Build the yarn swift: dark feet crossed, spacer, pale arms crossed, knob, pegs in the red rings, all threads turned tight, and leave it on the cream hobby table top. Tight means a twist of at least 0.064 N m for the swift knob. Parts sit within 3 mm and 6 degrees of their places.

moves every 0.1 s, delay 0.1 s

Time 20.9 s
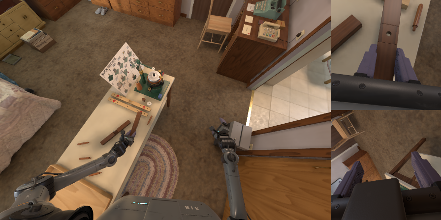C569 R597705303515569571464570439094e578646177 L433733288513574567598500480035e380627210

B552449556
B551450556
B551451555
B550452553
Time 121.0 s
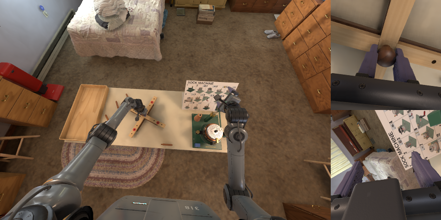C569 R588650330521560577465579449094e578652203 L451740331500600500407500537032e429631269

L500504500501540500500
L500504500500548500500
L500504500500550500500
L500504500500550500500
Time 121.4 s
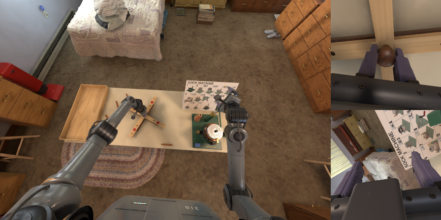C569 R588650330521560577465579449094e578652203 L451740331500600500436500577032e431628271

L499504499501550500500
L499504499501550500500
L499504500500550500500
L499504500500550500500
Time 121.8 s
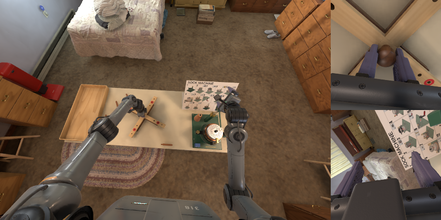C569 R588650330521560577465579449094e578652203 L451740331500600500506500600032e432626274

L499503500501548500500
L499503500501538500500
L499503500501527500500
L500503501501520500500
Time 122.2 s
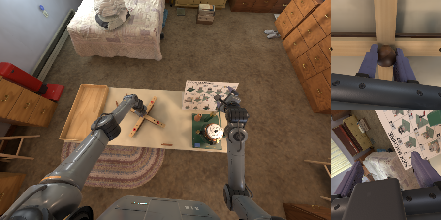C569 R588650330521560577465579449094e578652203 L451740331500600499567500575032e436623276

L500503501501516500500
L500503500501513500500
L500503498500510500500
L500503498500509500500
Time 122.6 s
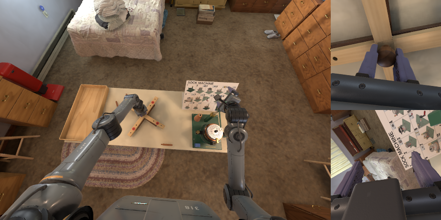C568 R586647334520560578466579448094e578649207 L449738334500600500582500557032e435620279

L500503498500508500500
L500503497500507500500
L500503497500506500500
hold
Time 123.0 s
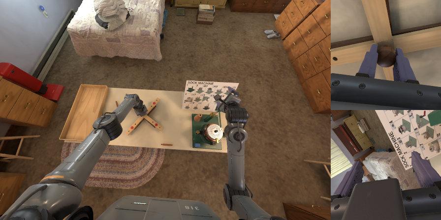C568 R586647334520560578466579448094e578649207 L449738334500600500588500548032e436620279

hold
L500503498500501500520
hold
hold
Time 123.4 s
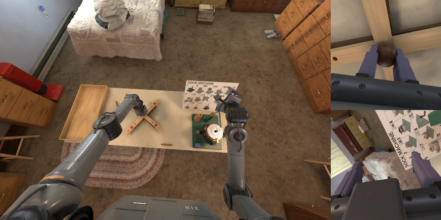C568 R586647334520560578466579448094e578649207 L449738334500600500589500546032e436620279

hold
hold
hold
hold
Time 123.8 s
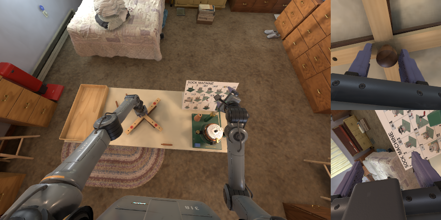C569 R588650330521560577465579449094e578652204 L451741331500600500590500544052e438623276

hold
R494506496500499501460 L500490500
R488512492500498502460 L500481500
R483516489500498503460 L494477499501501501500
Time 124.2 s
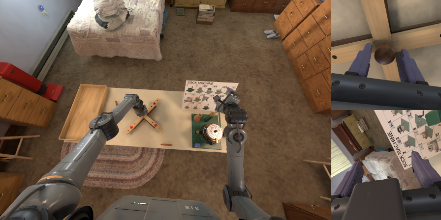C569 R587651329520560578465578448094e577652202 L451738331500600500590500544052e434623276

R484515489500498503500 L494477497505501501500
R484516488499497503460 L492477496509500501500
R482517487499497504462 L488477495510501501500
R480518486499497504500 L485478495513502501500
